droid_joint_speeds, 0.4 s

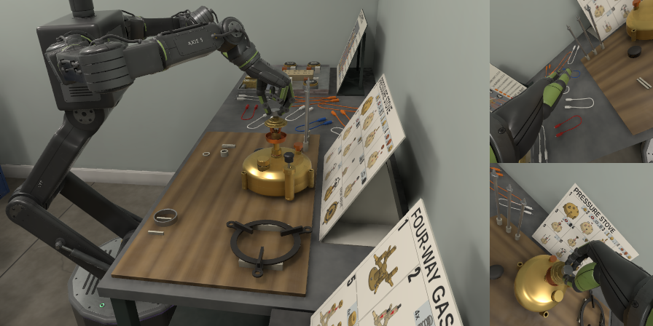R joints 104 59 -98 101 71 -66 48, 556 -288 221, 0 0 -100, 100 -3 0, 16, tips 16 32 124, 24 64 126, 7 61 124, -10 43 55, -22 42 51. L joints 79 49 -71 126 59 -87 62, 440 140 185, -4 1 -100, -98 20 4, 30, tips 55 -104 74, 27 -144 97, 5 -153 102, -18 -145 97, -40 -123 85. Torso joints 380. Base. Camera 492 -1297 601, -2 89 -46, 100 -1 -5

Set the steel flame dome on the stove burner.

[-0.04, 0.00, -0.01, 0.01, -0.04, 0.03, 0.02, 0.99, 0.000, 0.000, 0.000, 0.000, -0.002, -0.003, 0.000, 0.000, 0.000, 0.000, 0.000, 0.000, 0.000, 0.000, 0.000, 0.00, 0.00, 0.00, 0.00, 0.00, 0.00, 0.00, 0.69, 0.000, 0.000, 0.000, 0.000, 0.000, 0.000, 0.000, 0.000, 0.000, 0.000, 0.000, 0.000, 0.000, 0.000, 0.000, 0.000, 0.000, 0.000, 0.000]
